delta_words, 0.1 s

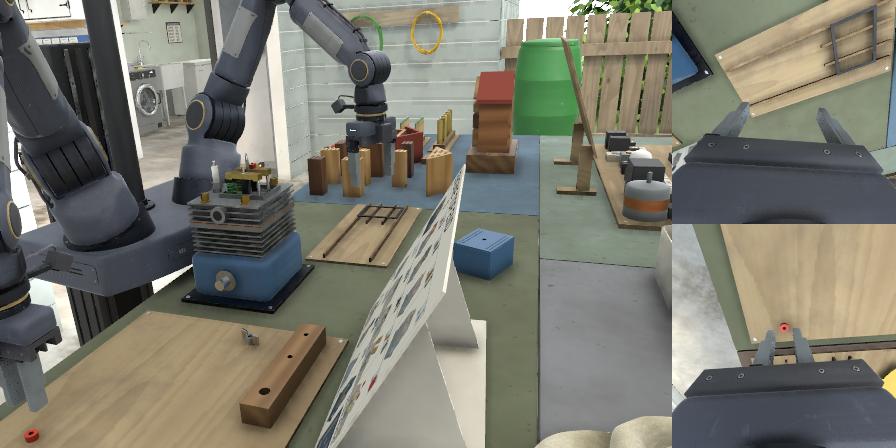R -398 405 554, 0 100 1, 95 1 -33, 25. L 65 308 1150, 0 100 0, 71 0 71, 98. Base. Camera 462, -2 34 94, 100 5 0

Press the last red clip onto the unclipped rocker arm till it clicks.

R down 4 near 1 tipaway 0 L right 0 B500500500
